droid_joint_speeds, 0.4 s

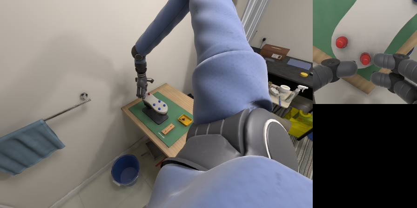R joints -51 132 9 99 -37 17 15, 698 -609 174, 0 0 -100, -44 90 0, 20, tips 0 -22 159, 15 21 160, -15 20 160. Torso joints 828. Base. Head -50 44. Camera 110 -72 847, 46 -55 -70, -76 -65 0

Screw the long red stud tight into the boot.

[0.05, 0.24, -0.32, 0.05, 0.38, 0.07, -1.79, 0.87, 0.000, 0.000, 0.000, 0.000, 0.000, 0.000, 0.000, 0.000, 0.000, 0.000, 0.000, 0.000, 0.000, 0.00, 0.00]
